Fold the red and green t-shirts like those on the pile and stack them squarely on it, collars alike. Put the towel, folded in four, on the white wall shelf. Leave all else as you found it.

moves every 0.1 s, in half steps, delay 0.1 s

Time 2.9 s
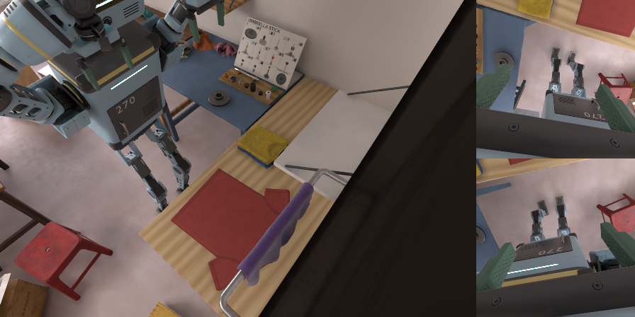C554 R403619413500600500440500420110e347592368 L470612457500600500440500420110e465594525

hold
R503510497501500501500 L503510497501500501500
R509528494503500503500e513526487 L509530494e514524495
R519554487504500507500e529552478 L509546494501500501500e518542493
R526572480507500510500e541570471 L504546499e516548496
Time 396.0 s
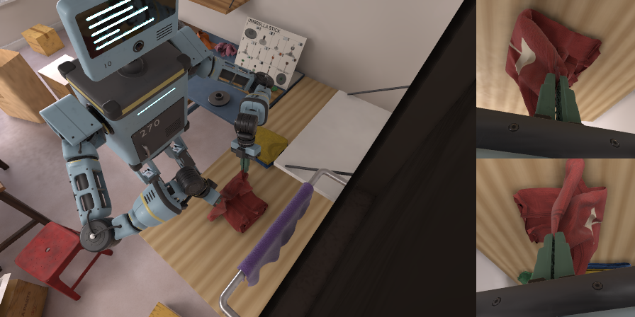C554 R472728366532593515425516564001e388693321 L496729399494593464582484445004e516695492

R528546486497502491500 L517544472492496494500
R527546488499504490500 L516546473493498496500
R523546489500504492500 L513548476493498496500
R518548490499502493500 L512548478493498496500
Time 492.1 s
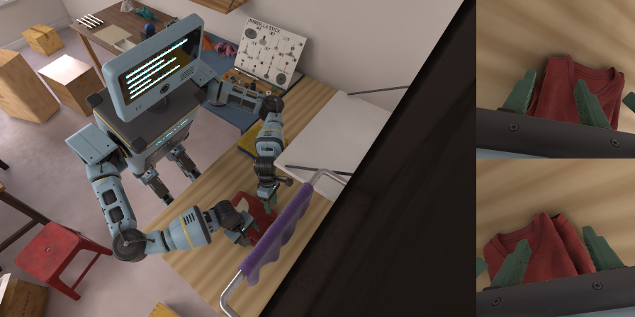C554 R503755340539592496434525429068e409702315 L523755370513591462451472417050e527707467

R501504504491490503500 L497504500501510493500
hold
hold
hold
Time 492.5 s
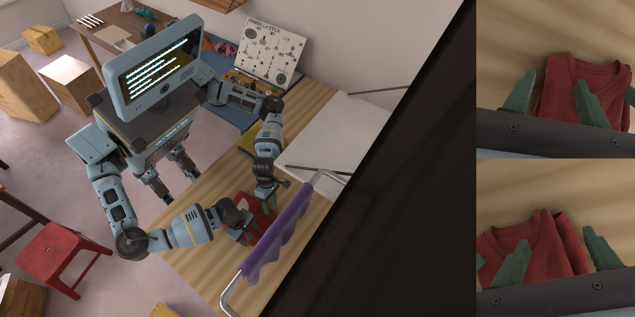C554 R503756341537593493441517421068e411702316 L522756370515591462442477422050e527706467

R499516499 L500518503501502501500
R497532497 L501532504
R496526499 L501526504
R499508499
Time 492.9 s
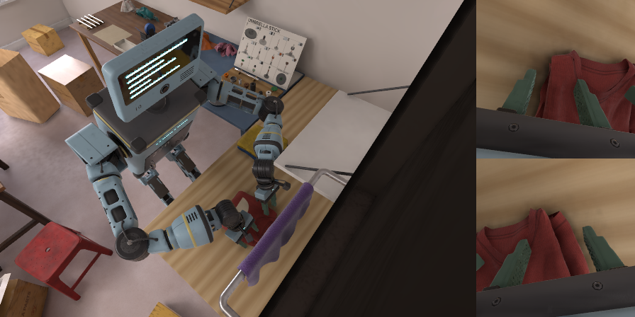C554 R502760341537593493441518421068e410703316 L523760370514592463441478422050e527708467

L500500500
hold
hold
R500504500 L500504500
R500510500 L500508500
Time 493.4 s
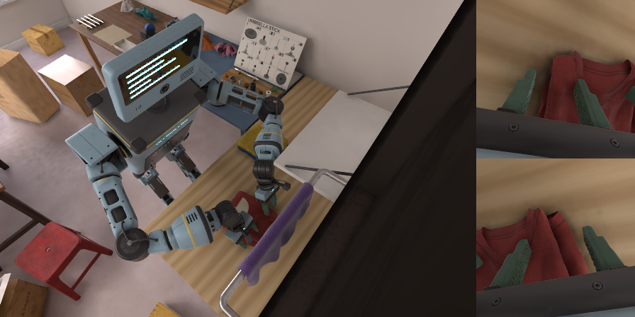C554 R502760341537593493441518421068e410704316 L523760370514592463442477422050e527708467

R500512500 L500512500
R500512500 L500512500
R500512500 L500510500
R500512500 L500510500
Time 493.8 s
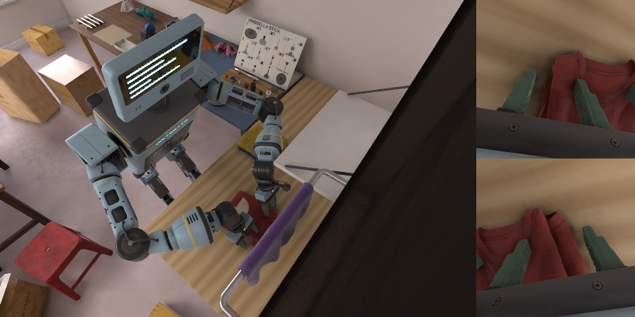C554 R502762341537593493441518421068e410705316 L523762370514592463442477422050e526709467

R500512500 L500512500
R500512500 L500512500
R500510500 L500510500
R500498500 L500500500
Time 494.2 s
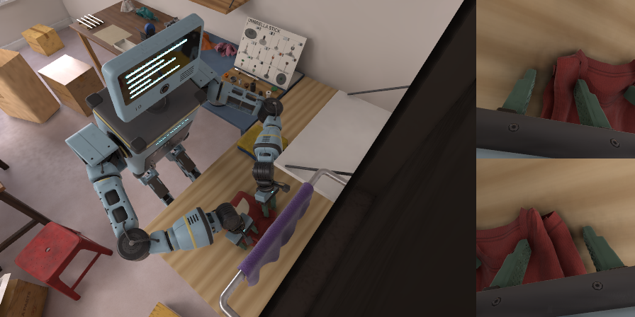C554 R502765341537593493441518421068e410706317 L523764370514592463441477422050e526710467

hold
hold
hold
hold
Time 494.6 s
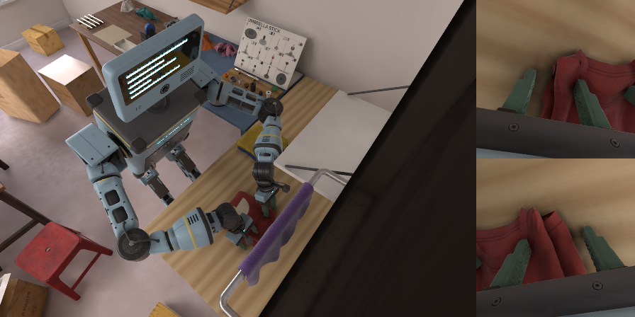C554 R502765341537593493441518421068e410706317 L523764370514592463441477422050e526710467

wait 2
R501502499 L501504499
R503506500
R503506500500498500500 L501506499
R504508501500498500494 L500506497501500499496
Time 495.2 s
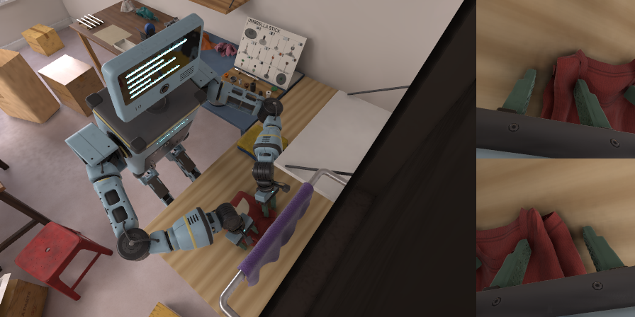C554 R502765341537593493441518421068e410706317 L523764370514592463442477422050e526710467

R506508503 L499506496
R507506507500500500490 L497506494499500499495
R508504509 L497506494
R507504507501498499494 L497506494499500501496
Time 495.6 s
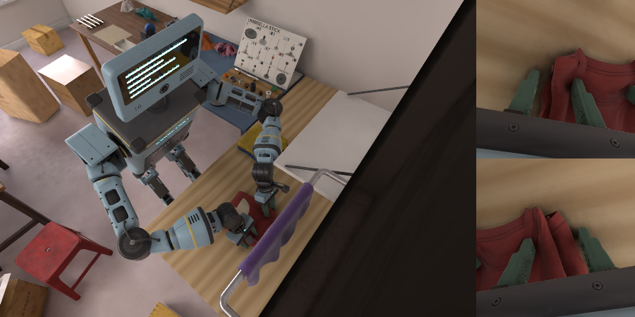C554 R502765341537593492441517421056e411706317 L522764370515592463442478422042e526710466

R506504506
R504504504501500499490 L496504493499500501496
R506504506503500497490
R507504504504500496496 L497504494497500503495
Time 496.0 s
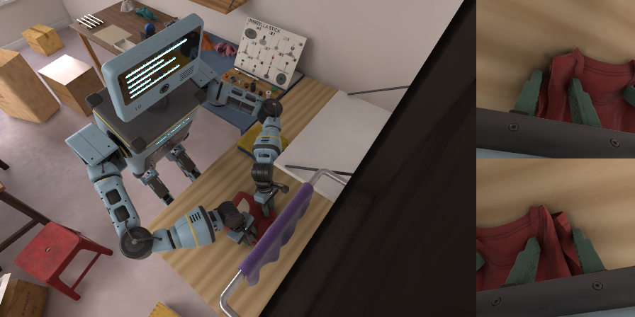C554 R504765343537593493441517421041e412707318 L522765369515592463442478422035e526710466

R506504506504500496500 L497504494494500503500
R506504506507500496490 L497502494493500504493
R506504506509500494500 L497504494493502507500
R506504503507500493494 L499504496493500507497
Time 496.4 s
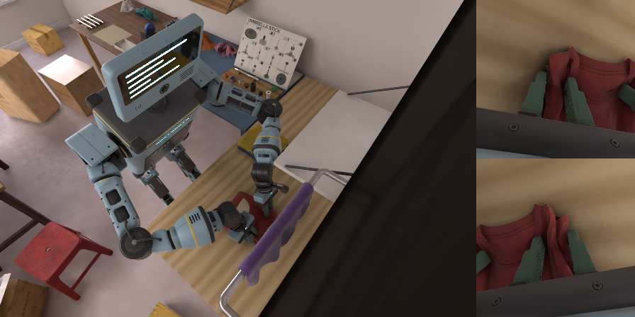C554 R505765344540592496442522422030e411707318 L521765368513591460442474422023e525711467

R506504506509500494500 L497504494491500506500
R506504506510500493493 L499504496491500506496
R506504506513500490500 L497504494489500508500
R504502504514500489494 L497504494489500508495
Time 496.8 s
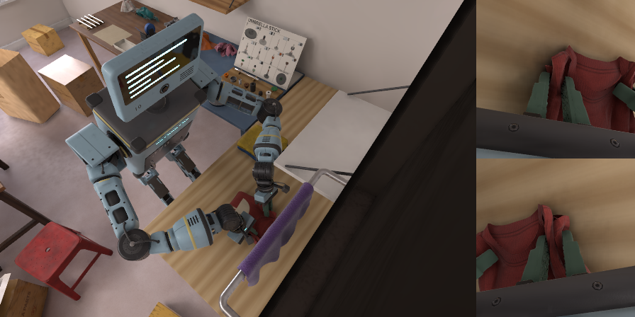C554 R506765345544590502443530423018e409709317 L521764367509589454444467424017e525712469

R504504504513498490500 L496504493493500507500
R504504504510500493494 L499504496496500504493
hold
hold
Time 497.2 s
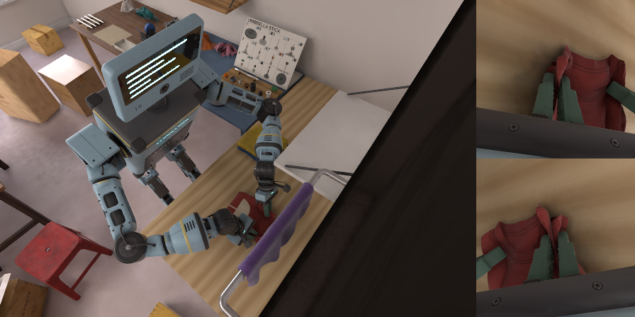C554 R507765346551586510446541426008e406711316 L520764366505586449445460427006e525714471

hold
R499506499499500501497 L500506500
R499508499499500501504
hold
L501508501
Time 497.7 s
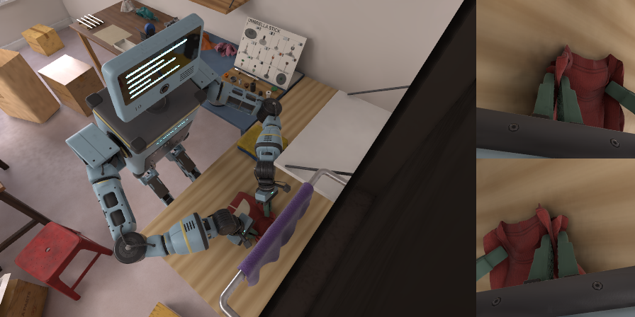C554 R507765346551585510446541427008e406712316 L520764366505586448446459427006e525714471

hold
hold
R499508499500500503490
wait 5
L500508500
hold
R499508499 L501508501
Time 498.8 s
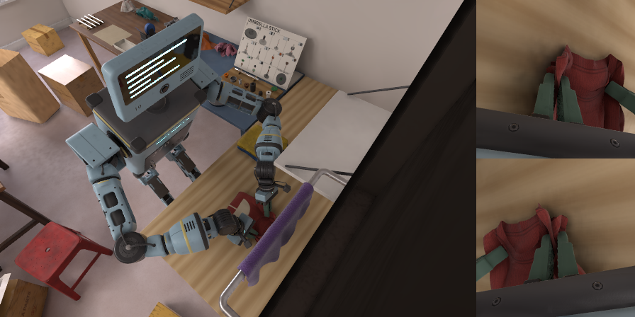C554 R507765346551585510446541427007e406712316 L520764366505585448445459427006e525714471

hold
hold
hold
hold
hold
hold
hold
hold
hold
hold
hold
hold
hold
hold
R500510500
R499508499
hold
hold
R499510499
hold
R499508499
hold
hold
hold
hold
hold
hold
hold
hold
hold
hold
hold
hold
hold
hold
hold
hold
R499510499
hold
R499508499
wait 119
R497506500 L500506500
R494490503 L500492500501500499500
R491472503499502501500 L500474500
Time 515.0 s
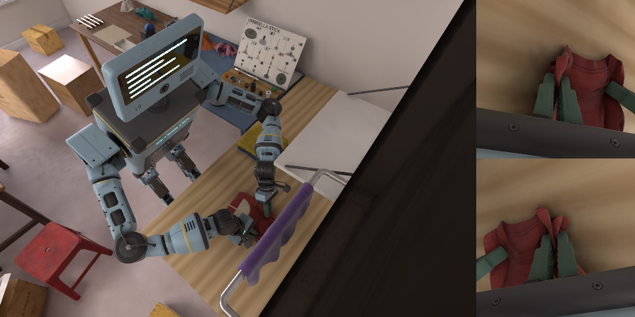C554 R507765347551585510446541427007e406712316 L520764366505586448446459427006e525714471

R490460504497502497500 L497462503499498496500
R489454508496502496500 L496458504497498494500
R489454511497504494500 L490456507497498494490
R487456510497504494500 L486456508497496494500
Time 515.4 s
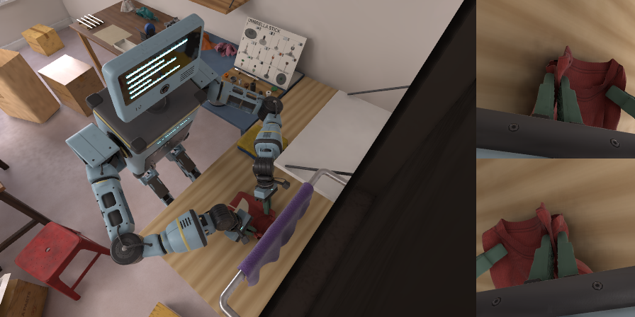C554 R505757348552585508446540426007e404708314 L519757367507585448445460427006e526711472

R486460511496504493500 L483458511496496493500
R484460513494504494500 L483460514494496494500
R483462514496504496500 L481462515496496496500
R481462513496502496500 L480462514496498496500
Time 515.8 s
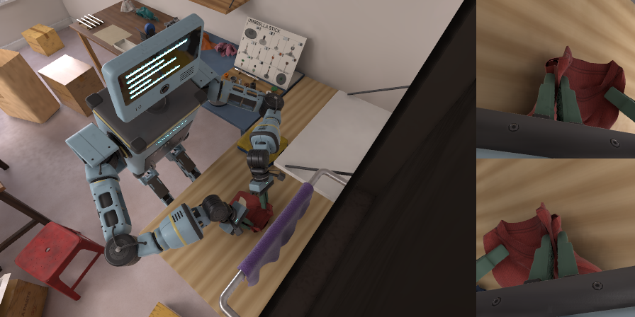C554 R501748350556583503445540427007e402705312 L516748369513583445445460427005e528708474

R480462514497502494500 L480462514497498494500
R480464517497502494500 L480462514497498494500
R479466518496504496500 L476464515496496496500
R476466518496504496500 L474466517496496496500
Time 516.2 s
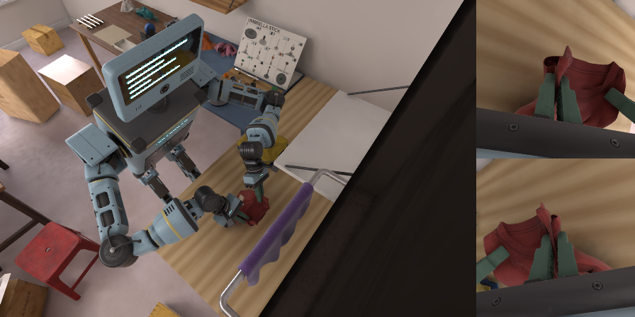C554 R497740353559580500445541427007e400703311 L511740372517581444445460427005e529706475

R474466520497502494500 L474468520496498496500
R476470518497502494500 L476470518496498496500
R486482511 L484482510
hold
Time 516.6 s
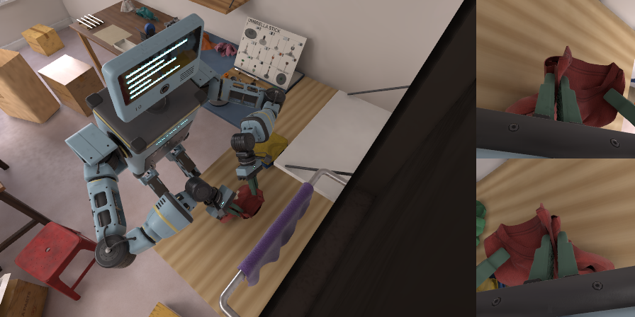C554 R492733357563578497446541427007e399700310 L506733376521578441445460427005e529704476

L500502500
hold
hold
hold
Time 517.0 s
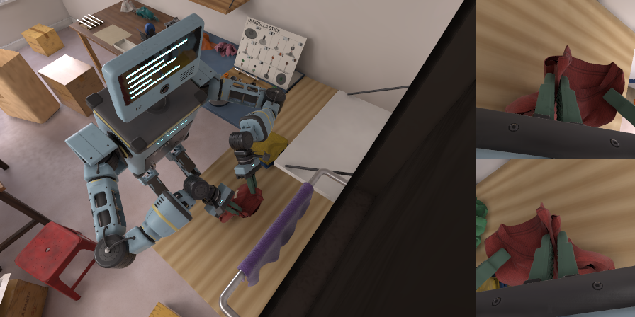C554 R491732358563578496445540427007e399700310 L505732377522578441445460427005e529703476

hold
hold
hold
hold
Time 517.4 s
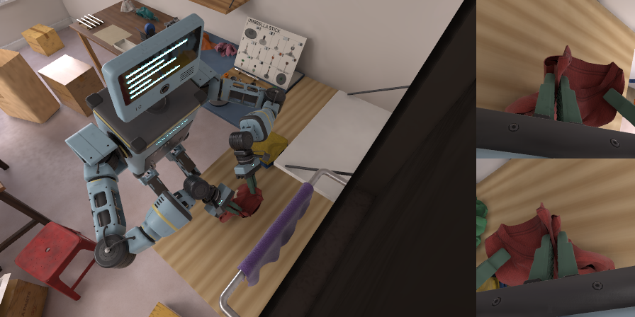C554 R491732358563578496445540427007e399700310 L505732377522578441445460427005e529703476

hold
hold
hold
hold
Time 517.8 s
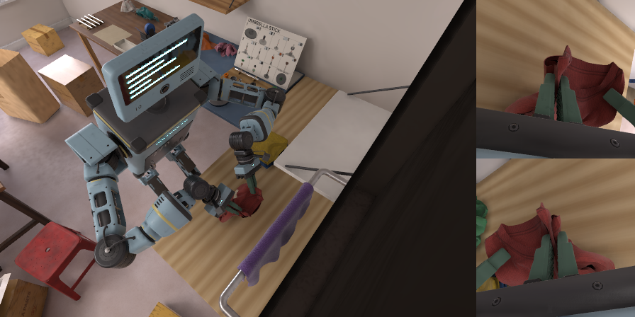C554 R491732358563578496445540427007e399700310 L505732377522578441445460427005e529703476

hold
hold
hold
hold
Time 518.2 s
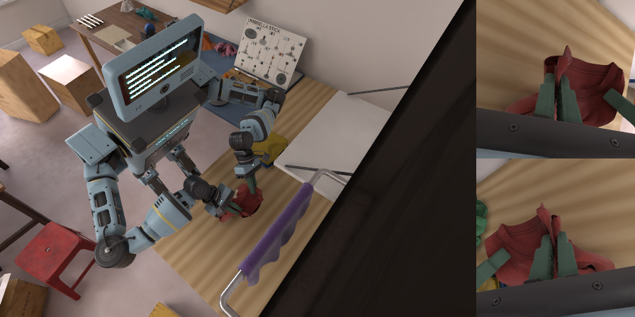C554 R491732358563578496445540427007e399700310 L505732377522578441445460427005e529703476

hold
hold
R489486511 L489486508
R476472521 L476472518
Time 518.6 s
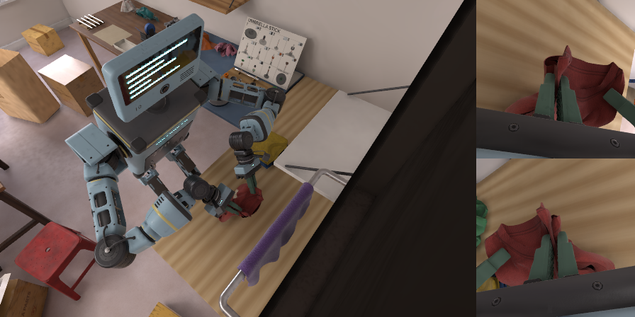C554 R491732358563578496445540427007e399700310 L505732377522578441445460427005e529703476

R470468524499502499500 L470468524499500499500
R470474524 L469472525
R470480524 L467480524
R469484525501500501500 L467484524501500501500
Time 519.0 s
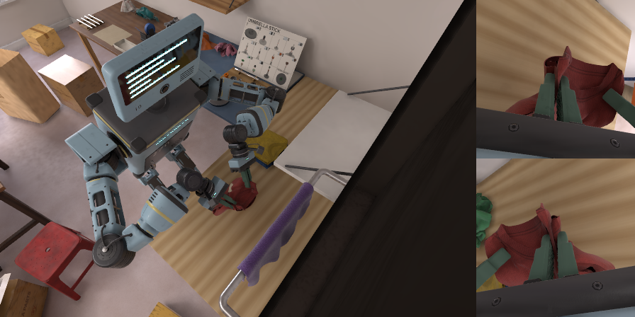C554 R485726363563577495445540427007e399697309 L499726381522577441445460427005e530701476

R467486526 L466486525
R466488528503498503500 L464488526501502504500
R463492528503498503500 L462492526
R464496526503498503500 L466494525503500503500
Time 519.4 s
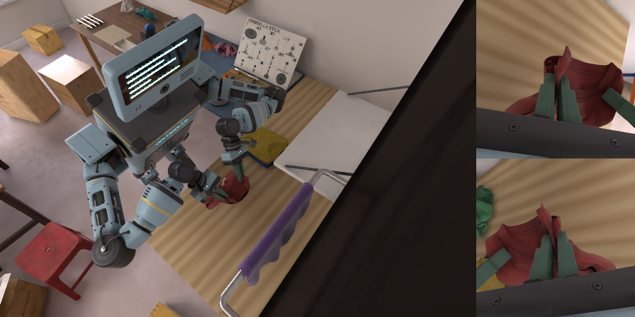C554 R478723368562578497445541427007e399696309 L492723387521578441445459427005e530700476

R479498515 L479498515
R494498506 L491500506
hold
hold
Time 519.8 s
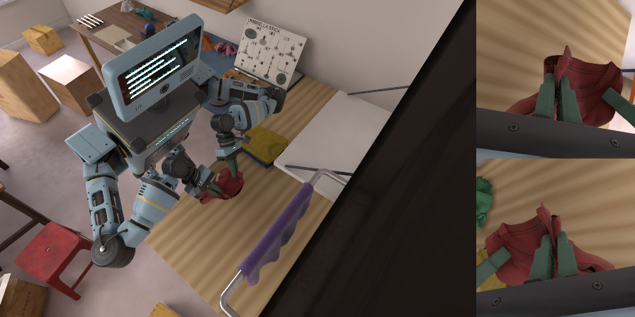C554 R473722372561579498445541427007e399695309 L487722391520579442445460427005e530699474

hold
hold
hold
R500496500 L500494500
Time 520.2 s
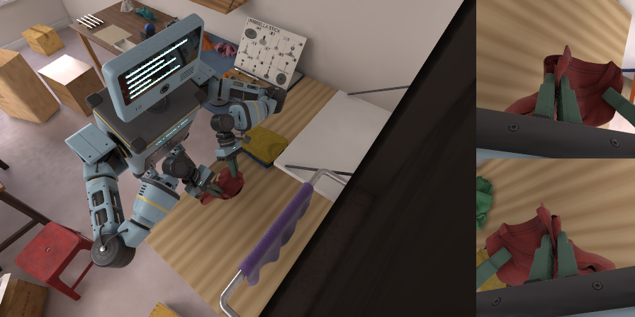C554 R473722372561579498445541427007e399695309 L487722391520579442445460427005e530699474

R500482500e500488503 L500482500e497484503
R500464500499500499500e497476506 L500464500499500499500e494470506
R500450500e494464508 L501450499e493460507
R499442501e494458508 L500442500e491454506
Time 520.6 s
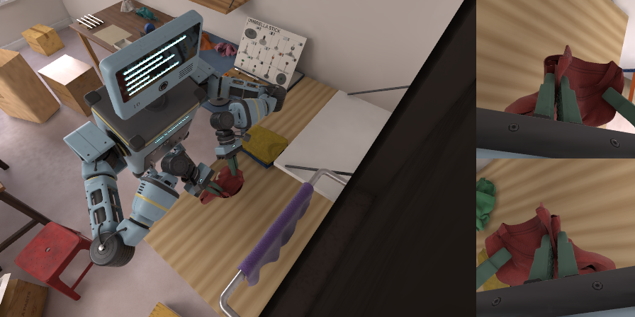C554 R473718372562579498445540427007e399693310 L487718390520579442445460427005e529696475

R499444501e491454508 L500444500500500500500e491452508
R500452500499500499500e489454508 L500452500e491452511
R500458500e486456508 L500458500499500499500e490454513
R500460500e484458510 L499460501e489456514
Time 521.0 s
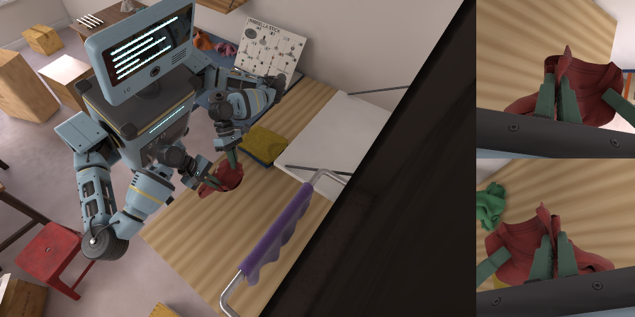C554 R473706372562578497446540426007e397683311 L487706390520578441445460427005e527685476

R500460500e483458511 L499460501e486456517
R500468500501500501500e479460512 L500468500501500501500e483458520
R500482500503500503500e474466514 L500482500503500503500e480464522
R500500500e484490510 L500500500e487488515
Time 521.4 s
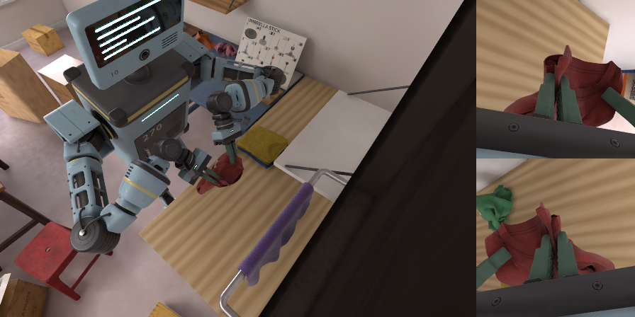C554 R473697372562578497446540426007e394673314 L487697390521578441445460427005e524675479

R499508499 L500508500500500503500
hold
hold
R500494500500500500500
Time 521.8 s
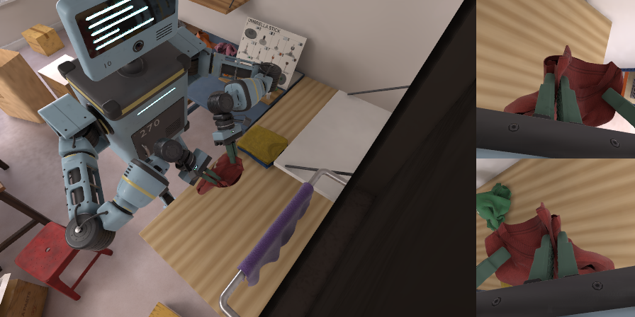C554 R473698372561579498445540427007e391673315 L487698390519579442445459427005e523674482

hold
hold
hold
hold
hold
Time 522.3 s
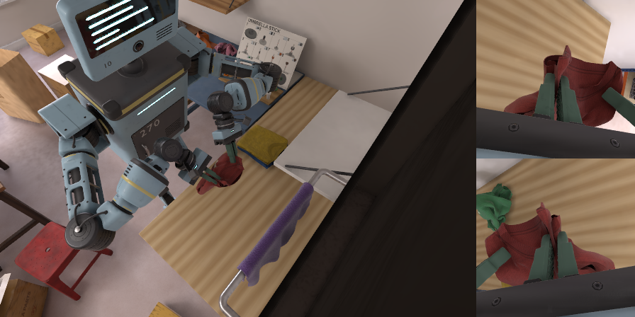C554 R473698372561579498445540427007e391672315 L487698390519579442445459427005e523674482

hold
hold
hold
B500502506
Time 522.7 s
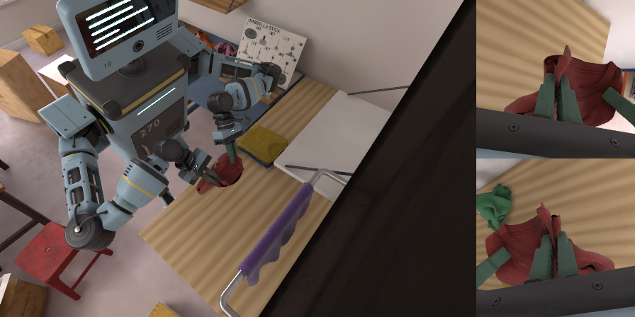C554 R473697372561579498445540427007e391672315 L487698390519579442445459427005e523674481

B500507520
B499514537
R503500506 B498519552
B498522562
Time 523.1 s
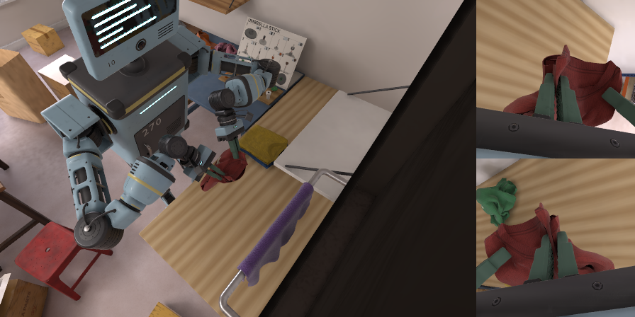C554 R479697378561579502450541424007e400672317 L491698397523579443449460424005e522674491

B498524566
B497523564
B498520557
B499516544
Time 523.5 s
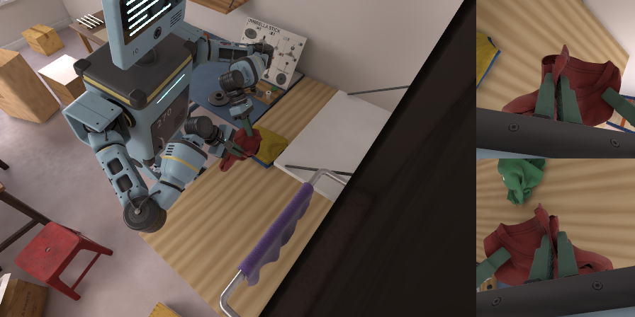C554 R496698404560579513465540416007e430672329 L505698426533579448465459416005e516674523

B499510528
B499504511
L499500496503500500500
hold
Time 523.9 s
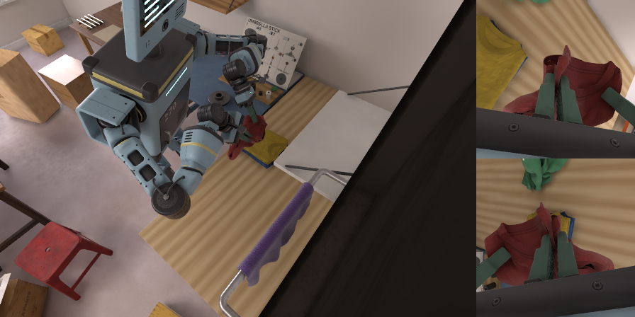C554 R502698419558579518473540413007e444672337 L509698441538579451473459413005e511674538

hold
hold
hold
hold
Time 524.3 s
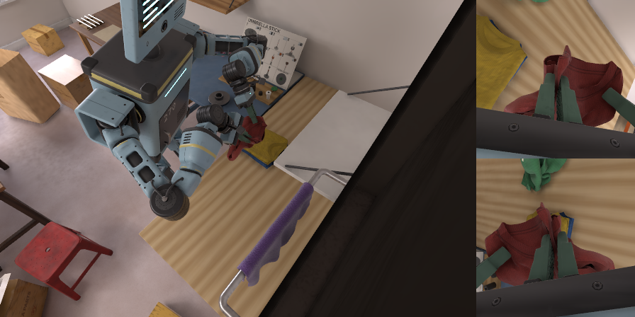C554 R501698418558579518473540413007e443672337 L508698440537579452472460413005e512674537

hold
hold
hold
hold
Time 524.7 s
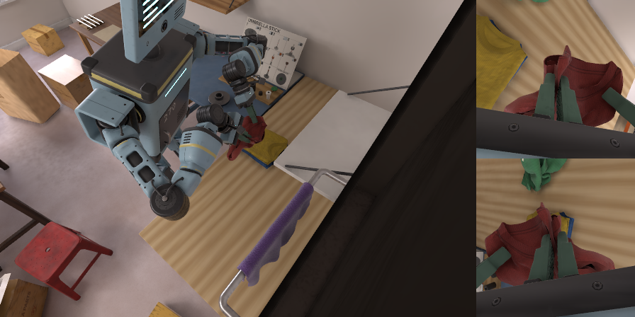C554 R501698418558579518473540413007e443672337 L508698440538579452472460413005e511674537

hold
hold
hold
R512502521500506500500 L517502520501506501500
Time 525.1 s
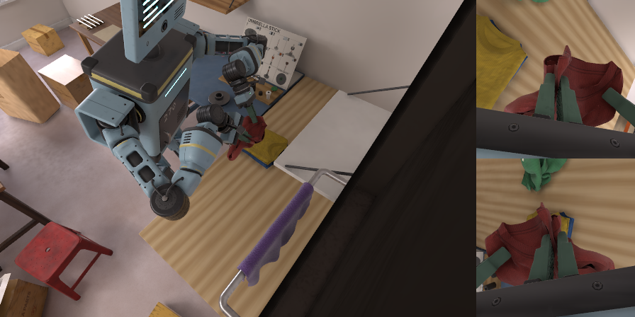C554 R501698418558579518473540413007e443672337 L508698440537579452472460413005e511674537

R524504541501510501500 L533504540500512503500
R529508553501512501500 L542508549500514503500
R528510551501514501500 L540510547500516503500
R523512547501514501500 L536512543500516503500
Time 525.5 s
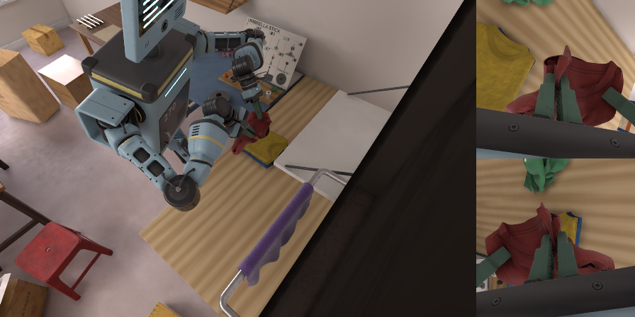C554 R506699426559580514465541415007e451673344 L515699448532580449465460415005e508673548

R522514546501512501500 L532514541501514501500
R522518546501512501500 L531518540501514501500
R522520543501512501500 L531520540500514503500
R519524543501510501500 L531524540501514504500
